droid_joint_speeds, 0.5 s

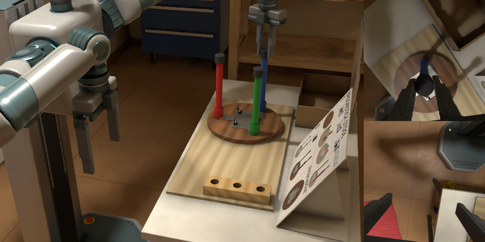R joints 99 81 -66 140 -63 109 -115, 331 -389 329, 0 0 -100, 2 100 0, 128. L joints 115 59 -111 94 102 -90 -84, 602 434 277, 1 0 -100, 89 -45 1, 33. Torso joints 660. Base. Camera 776 -1236 944, -25 83 -50, 96 27 -2

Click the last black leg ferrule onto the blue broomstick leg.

[0.00, 0.02, 0.00, 0.02, 0.01, -0.01, 0.00, 0.00, 0.02, 0.01, 0.02, 0.02, 0.01, -0.03, 0.01, 1.00, 0.003, 0.000, 0.000, 0.000]
